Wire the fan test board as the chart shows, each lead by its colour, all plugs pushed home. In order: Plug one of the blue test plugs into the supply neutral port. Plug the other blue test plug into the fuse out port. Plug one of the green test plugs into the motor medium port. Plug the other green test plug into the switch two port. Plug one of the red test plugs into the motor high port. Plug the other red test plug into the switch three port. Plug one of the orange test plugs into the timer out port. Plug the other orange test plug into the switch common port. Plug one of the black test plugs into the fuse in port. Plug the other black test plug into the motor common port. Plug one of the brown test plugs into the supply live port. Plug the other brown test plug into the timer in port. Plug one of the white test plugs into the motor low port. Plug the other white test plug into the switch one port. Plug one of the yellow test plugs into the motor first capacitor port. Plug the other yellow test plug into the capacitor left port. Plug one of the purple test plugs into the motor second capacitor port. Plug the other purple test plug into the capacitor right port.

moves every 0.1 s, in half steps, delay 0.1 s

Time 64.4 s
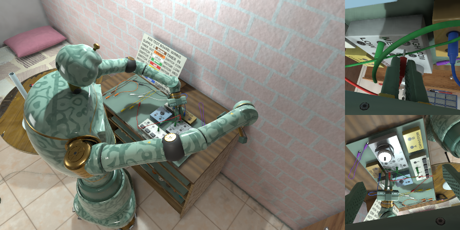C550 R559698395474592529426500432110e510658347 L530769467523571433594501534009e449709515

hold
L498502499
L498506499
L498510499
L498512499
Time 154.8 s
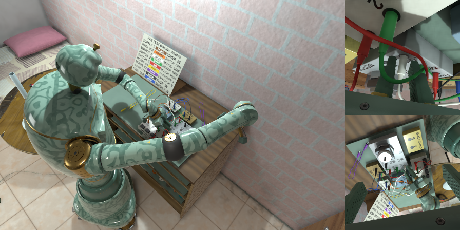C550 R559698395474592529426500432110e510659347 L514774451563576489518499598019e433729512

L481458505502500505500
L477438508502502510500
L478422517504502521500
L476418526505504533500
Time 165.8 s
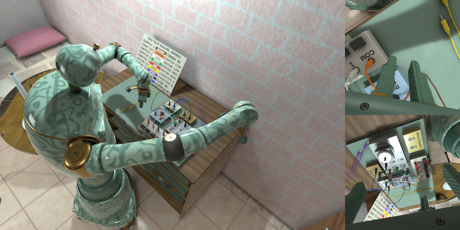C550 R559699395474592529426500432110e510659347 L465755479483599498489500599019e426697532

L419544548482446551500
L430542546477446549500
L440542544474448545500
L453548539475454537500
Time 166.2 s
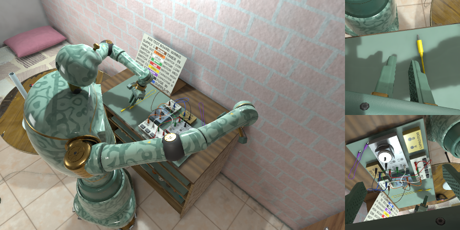C550 R559699395474592529426500432110e510659347 L449764489454585473451501587019e414697536

L465552531477462529500
L477546518483474519500
L487534510491484511500
L495516502
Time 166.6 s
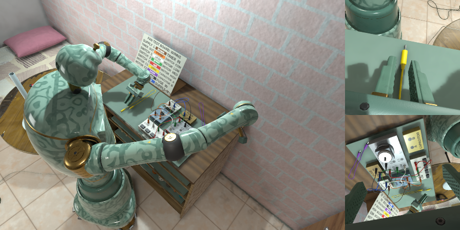C550 R559699395474592529426500432110e510659347 L441774495448567446428500569019e410700535

L497504501500498500500
hold
L500500500
L499500497
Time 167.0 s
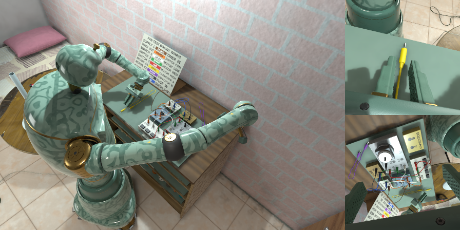C550 R559699395474592529426500432110e510659347 L440777496449565443426500567019e410701535

L494504493
L486510487
L480516481500502500500
L475520476
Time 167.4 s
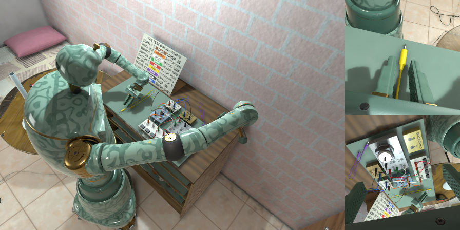C550 R559699395474592529426500432110e510659347 L439778495449565444426500567019e409701535

L480522481
L488522488
L495516496
L499512497
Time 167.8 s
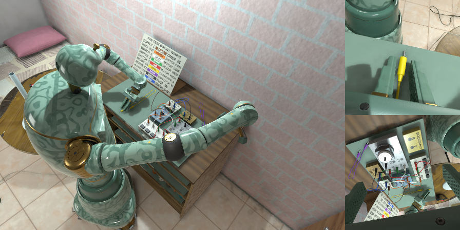C550 R559699395474592529426500432110e510659347 L435782491448565444426500568019e408703534

L500506500
hold
hold
L500500500500500500480
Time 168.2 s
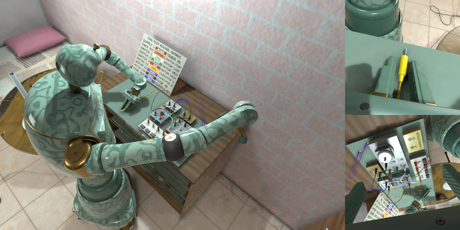C550 R559699395474592529426500432110e510659347 L435784491448565444426500568019e409704534

hold
hold
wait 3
L500488500
L501474498503500499500
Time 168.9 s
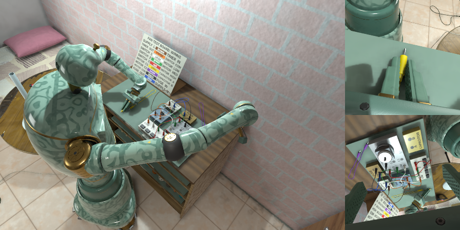C550 R559699395474592529426500432110e510659347 L435784491448565444426500568010e409704534

L509450493508502492500
L519430486512504488500
L535418478519504482500
L552416470523504477500
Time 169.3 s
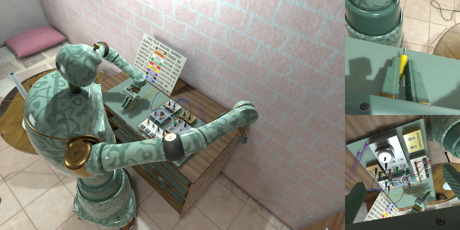C550 R559699395474592529426500432110e510659347 L437775489451570448427500569010e406699536

L569424462526504474500
L578434455526506474500
L584440451526506474500
L587442450525504472500
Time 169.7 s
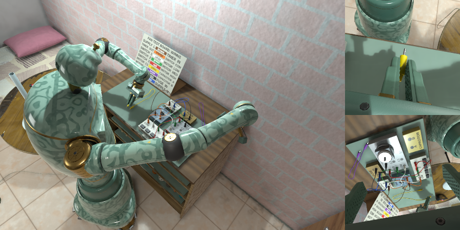C550 R559699395474592529426500432110e510659347 L451759482463586464430500571010e411694536

L592452448526504470500
L595464447526506470500
L598478444529506469500
L603490442530506465500
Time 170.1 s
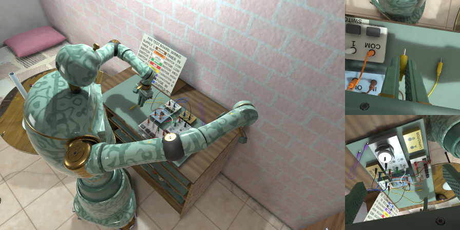C550 R559699395474592529426500432110e510659347 L470749472481597483433500574010e430694532

L605498443529506462500
L606502441529506462500
L606502441529506462500
L606500441529506462500e584506412
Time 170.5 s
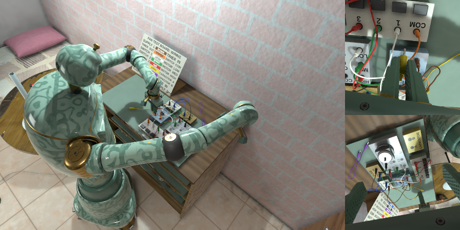C550 R559699395474592529426500432110e510659347 L492748460505600505436499577010e452694519

L603500442529506462500e571508411
L598506444527508464500e558516412
L581520454526508465500e540528423
L560542467523506466500e522540438
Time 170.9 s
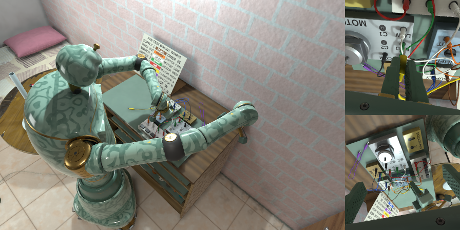C550 R559699395474592529426500432110e510659347 L514748448531592524439499580010e468695500

L537562481519506471500e506550455
L519572491517506477500
L506570496511504485500
L501558498506502492500
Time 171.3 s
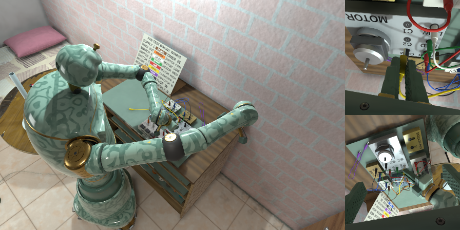C550 R559699395474592529426500432110e510659347 L523759443550579535443499582010e471703489

L499542502503500497500
L499526502
L497512501500500500500
hold
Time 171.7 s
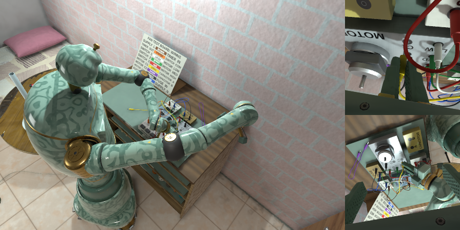C550 R559699395474592529426500432110e510659347 L524768443553576538443499582010e470709486

hold
hold
hold
hold
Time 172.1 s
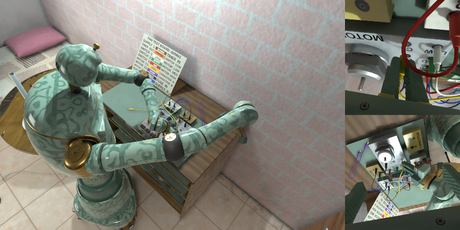C550 R559699395474592529426500432110e510659347 L524769443553576537443499582010e469709486

hold
L497498501
hold
hold
hold
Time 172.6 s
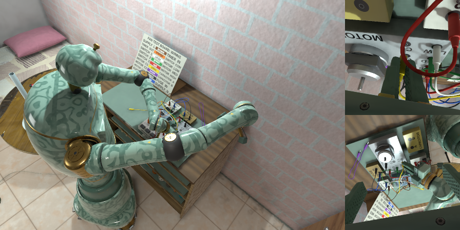C550 R559699395474592529426500432110e510659347 L524769443553576537443499582010e469709487

L500500500
hold
hold
L500502500
L499506502
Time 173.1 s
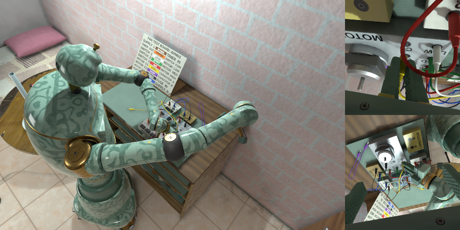C550 R559699395474592529426500432110e510659347 L524769443553576538443499582010e469709487

L499508502
L499510502
L500510500
L498510499
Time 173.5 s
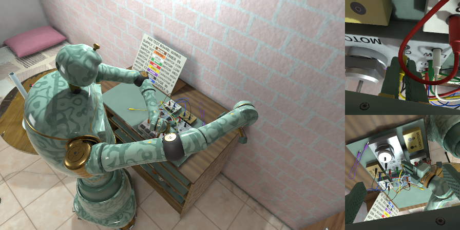C550 R559699395474592529426500432110e510659347 L524771443553576538443499582010e469710486

L498510499
hold
hold
hold
L500506500
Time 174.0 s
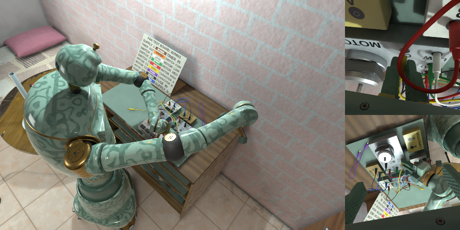C550 R559699395474592529426500432110e510659347 L524772443554576538443499582009e469711486

L500510500
L500514500
L500514500
L500518500
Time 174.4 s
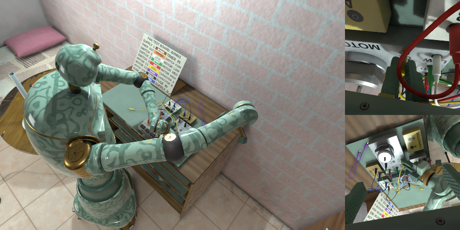C550 R559698395474592529426500432110e510659347 L524773443554575538443499582009e469712486

L500520500
L500524500
L500522500
L500524500
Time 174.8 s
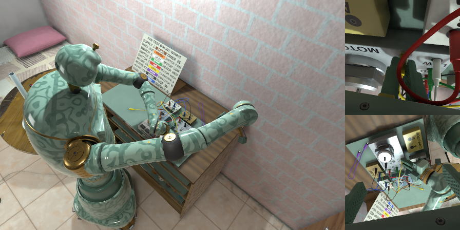C550 R559698395474592529426500432110e510659347 L524774443554575539443499582010e468713485

L500528500
L502502501499500502500
L500498500497500503500
hold
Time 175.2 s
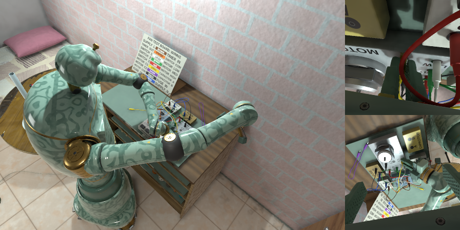C550 R559699395474592529426500432110e510659347 L524775443554575539443498582010e468713485

hold
hold
hold
L501498498500502500510
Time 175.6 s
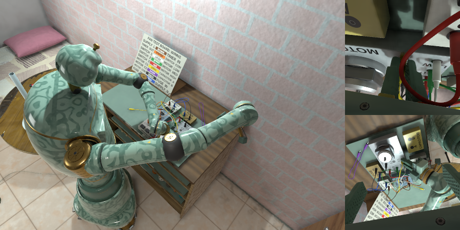C550 R559699395474592529426500432110e510659347 L524775443553575538443499582009e468713485

L498498499499502502500
L498498499
hold
L498498499
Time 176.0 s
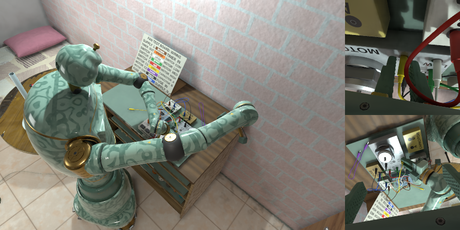C550 R559699395474592529426500432110e510659347 L524775443553576537443499582019e468713485

L494490498
L490478493
L482458490497502501500
L477440492495504507500
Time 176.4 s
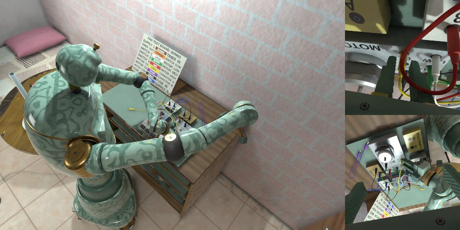C550 R559699395474592529426500432110e510659347 L523772442553576537444499583019e468712486

L476422500491508516500e507452535
L474416510484512526500
L462428527481516533500
L446448544478520541500
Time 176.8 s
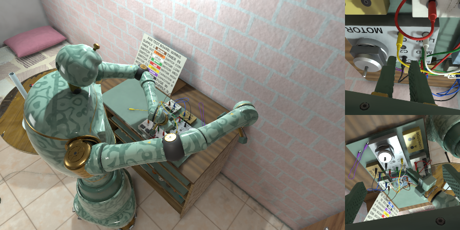C550 R559699395474592529426500432110e510659347 L517756443545585527449500586019e469704493

L428472561478522545500
L415490570479524548500
L408500576480524552500
L405500579482524553500
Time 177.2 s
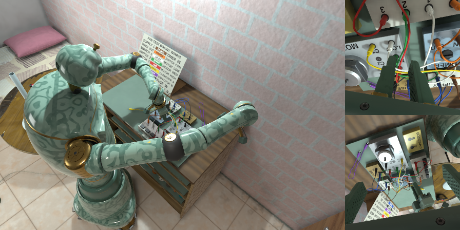C550 R559699395474592529426500432110e510659347 L502751455518598508464499593019e459698511

L404498581483524554500
L404500581487524555500
L407506580490524554500
L410514577492522553500e458498526
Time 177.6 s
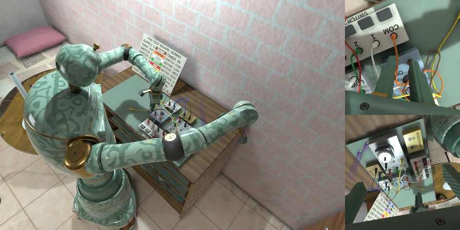C550 R559699395474592529426500432110e510659347 L482751472481598497481499598019e445694524

L415532572494522550500
L419550567497522549500
L431564560498520545500
L441570551500518539500
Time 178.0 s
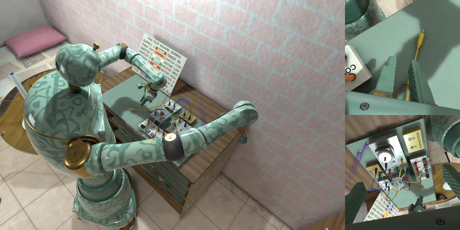C550 R559699395474592529426500432110e510659347 L465759486448585498497500600019e438695528

L458572536503514534500
L470568524503512528500
L484550513502510520500
L491532507502506512500
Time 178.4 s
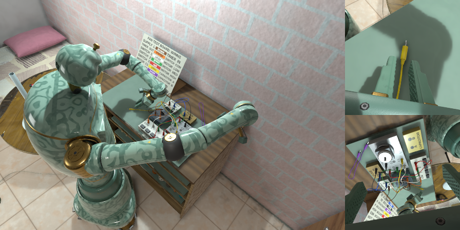C550 R559699395474592529426500432110e510658347 L457773493430571505506500600019e440703524

L497514503500504504500
L497506501
hold
hold
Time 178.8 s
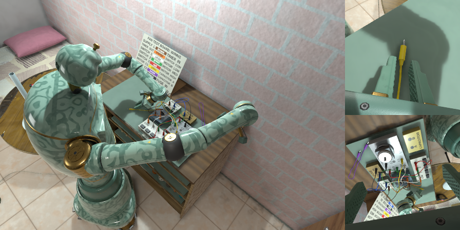C550 R559699395474592529426500432110e510658347 L457776494427568507509500600019e442706522

L491504501501498498500
L480508502502496496500
L466516503500496496500
L462522501500496496500
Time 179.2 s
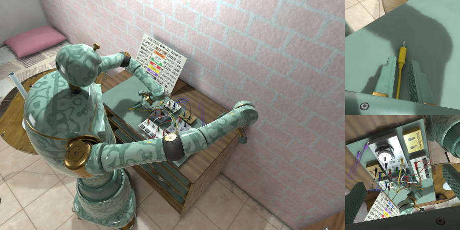C550 R559699395474592529426500432110e510659347 L454778494428569506507499600019e440706523

L469524502500496496500
L480522500
L492518499e488516497
L498512499
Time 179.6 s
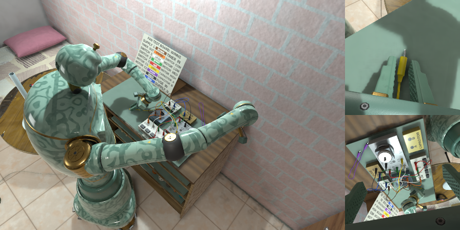C550 R559699395474592529426500432110e510659347 L449783494430571504505499600019e435708525

L498506499
L500502500
hold
hold
L498498499500500500480
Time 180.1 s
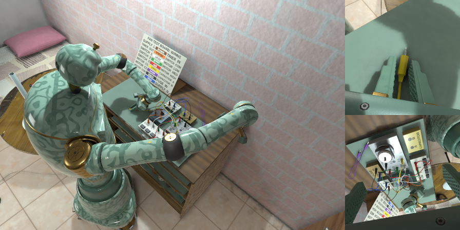C550 R559699395474592529426500432110e510658347 L449784494430571504505499600019e434710524

hold
hold
L500500500
hold
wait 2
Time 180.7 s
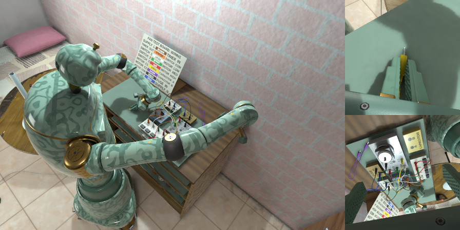C550 R559699395474592529426500432110e510658347 L449784494430571504505499600009e434710524

L500488500
L501474498499500497500
L508450491499498491500
L516428483499498482500
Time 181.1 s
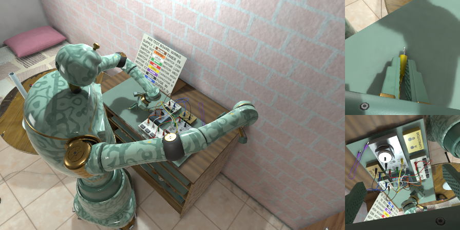C550 R559699395474592529426500432110e510658347 L449781494431572504505500600009e434709525

L528412471498498473500
L540410458498496469500
L552414446499496467500
L561422439500496465500
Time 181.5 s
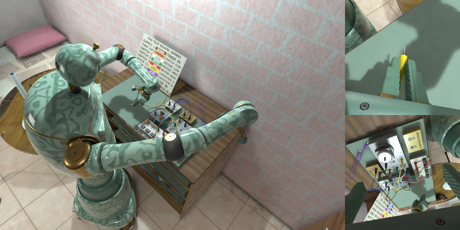C550 R559699395474592529426500432110e510658347 L456763487447585502503499600009e432699530

L566430433498496464500e535480489
L570442428499498462500
L577462422500498461500
L583478418499496456500
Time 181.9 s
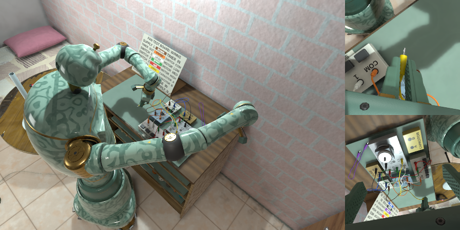C550 R559699395474592529426500432110e510659347 L470750473471596502501498600009e439694528

L585492413498496454500
L588500412499496452500e554532449
L588502412499496452500e553538442
L591502411500496450500e552536435
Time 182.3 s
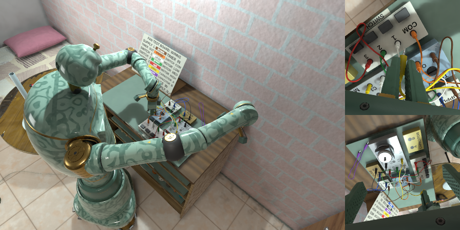C550 R559699395474592529426500432110e510659347 L488748455502600502498498600009e452696519

L591500411502496451500e552534431
L588500412502496451500
L585502413502498451500
L580506419503498453500
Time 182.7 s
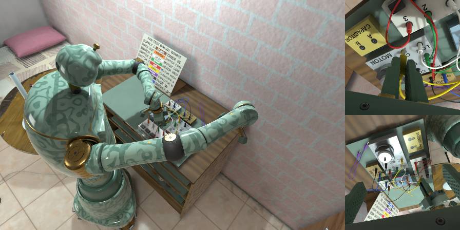C550 R559699395474592529426500432110e510659347 L507748437536593504495498600009e463703504

L564524436503496458500
L548544453502498460500
L530562471502498464500
L514572487502498470500
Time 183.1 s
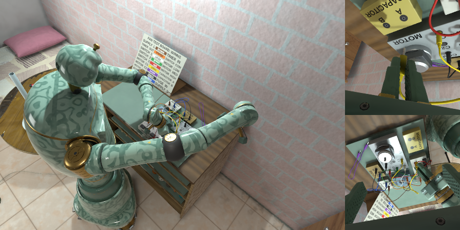C550 R559699395474592529426500432110e510659347 L520754425561579506493498600009e467711491

L505570493502500481500
L501560498503500488500
L498542499
L497524501501500498500
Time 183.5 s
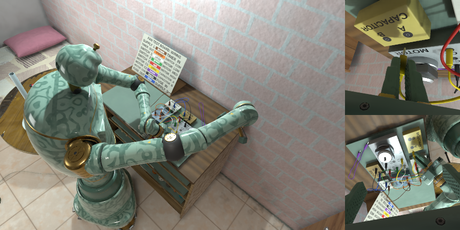C550 R559699395474592529426500432110e510659347 L522767423571570508491498600009e463720487

L499510502
L499504502
hold
hold
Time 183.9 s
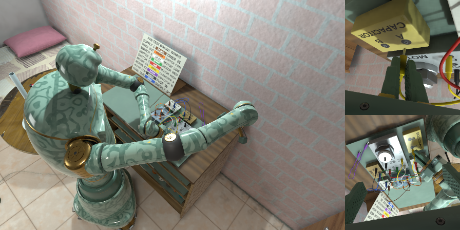C550 R559699395474592529426500432110e510659347 L522769423571570507492498600009e462722487

hold
L497504501
L497508501e502496501
L497510501
L498510499
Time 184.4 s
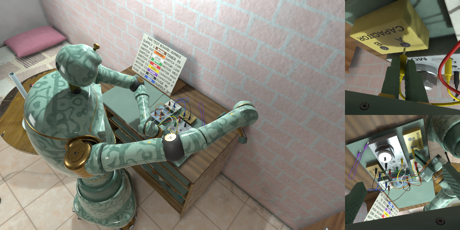C550 R559699395474592529426500432110e510659347 L522771423571570507492498600009e462722487

L498512499
L500512500
L498512499
L498514499
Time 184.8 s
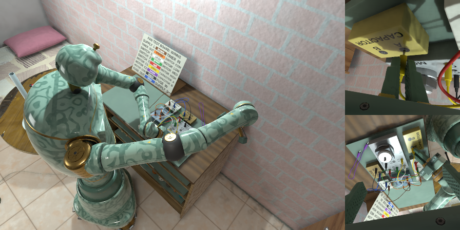C550 R559698395474592529426500432110e510659347 L522773423571570508492498600009e462722486

L498516499
L498516499
L498520499
L498524499
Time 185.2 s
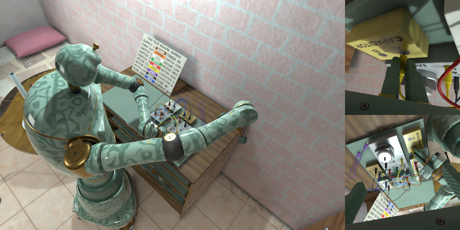C550 R559698395474592529426500432110e510659347 L522774423572569508491498600009e462723486

L500526500
L500528500
L500500500500500500500
L500500500498500504500
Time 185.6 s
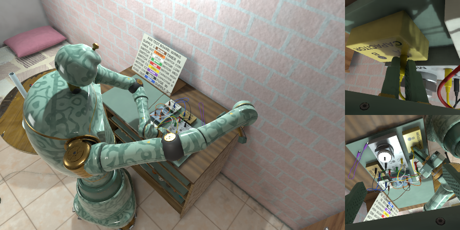C550 R559698395474592529426500432110e510659347 L522775423573568508491498600009e461724486

hold
hold
hold
hold
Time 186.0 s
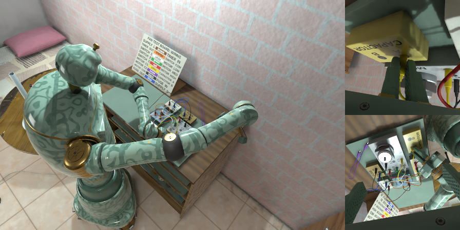C550 R559698395474592529426500432110e510659347 L522775423572569507491498600009e461724486

L498500499500500500510
L498502499499500502500
hold
hold
L499498502
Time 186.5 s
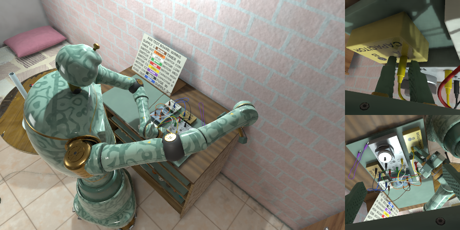C550 R559699395474592529426500432110e510659347 L522776423571570507491498600019e461724486

L496492500
L489480500
L481462498500500504500
L477446499501500509500e507484509
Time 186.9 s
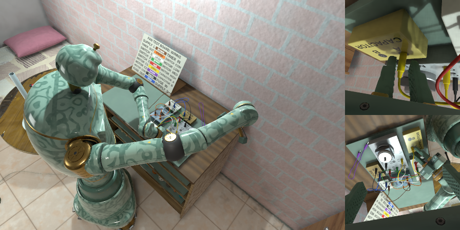C550 R559699395474592529426500432110e510659347 L520773423571570507491498600019e461724486

L479432498499500517500e517472507
L486424498498500525500e523464503
L489424500498500530500e529458499
L492426499497500532500
